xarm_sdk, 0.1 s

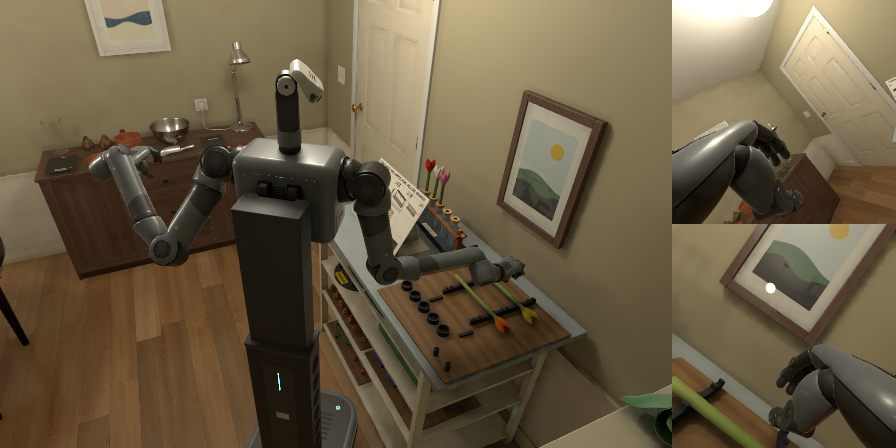R 364 -708 123, 42 -35 -84, 57 -62 54, 27, tips 17 25 124, 25 69 125, 6 69 124, -13 40 67. L 215 581 463, 58 -1 -82, -82 1 -58, 45, tips 17 -16 123, 26 -77 124, 6 -77 124, -13 -41 67. Base. Camera -994 -401 1186, 80 21 -56, 25 -97 0
right.set_servo_cartesian([363.8, -707.9, 123.1, 147.4, -3.8, 44.6])
right.set_gripper_position(243)
right.move_thumb(16.7, 24.7, 123.8)
right.move_index(25.5, 68.6, 124.9)
right.move_middle(5.6, 68.8, 124.3)
right.move_ring(-13.1, 40.3, 66.5)
left.set_servo_cartesian([214.7, 581.0, 462.5, -144.6, -0.1, -90.5])
left.set_gripper_position(399)
left.move_thumb(16.8, -15.7, 123.5)
left.move_index(26.3, -77.2, 124.4)
left.move_middle(5.6, -77.3, 123.9)
left.move_ring(-13.1, -40.7, 66.5)
base.move(0.0, 0.0, 0.0)

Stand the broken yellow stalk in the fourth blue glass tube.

right.set_servo_cartesian([349.2, -720.9, 92.0, 149.9, -5.3, 41.0])
right.move_thumb(17.5, 25.2, 123.8)
right.move_index(25.4, 68.1, 124.1)
right.move_ring(-13.3, 40.3, 66.2)
left.set_servo_cartesian([214.7, 580.7, 462.5, -144.6, -0.1, -90.5])
left.move_thumb(17.1, -15.5, 123.5)
left.move_index(26.4, -76.8, 124.3)
left.move_middle(5.6, -76.6, 123.8)
left.move_ring(-13.3, -40.7, 66.6)
